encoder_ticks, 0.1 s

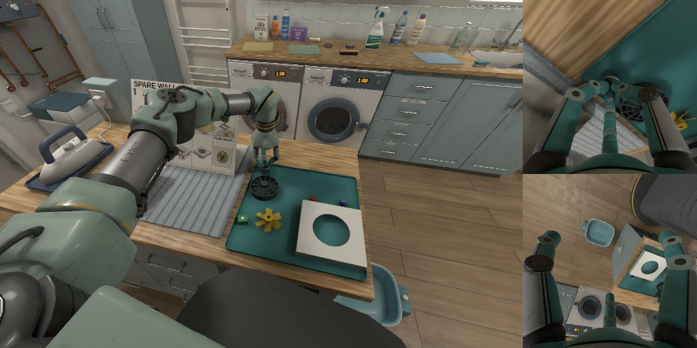R joints 133 66 -101 110 -120 144 81, 368 -371 338, 0 0 -100, 0 100 0, 142, tips 0 -82 147, 71 41 147, -71 41 147. L joints 90 25 -107 56 -107 90 -87, 638 234 43, 0 0 -100, 0 -100 0, 6, tips 0 11 147, 9 -5 147, -10 -6 147. Torso joints 355. Base. Head 22 45. Camera 101 29 563, 65 27 -71, 38 -93 0
3561,2802,904,3302,683,3684,2964,142,0,-82,147,71,41,147,-71,41,147,3077,2330,825,2682,836,3077,1057,6,0,11,147,9,-5,147,-10,-6,147,355,0,0,2048,2299,2561

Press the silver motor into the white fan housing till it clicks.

3562,2802,904,3302,683,3684,2964,142,0,-82,147,71,41,147,-71,41,147,3077,2331,825,2684,836,3077,1058,0,0,2,142,-1,0,140,1,1,140,354,0,0,2048,2299,2561
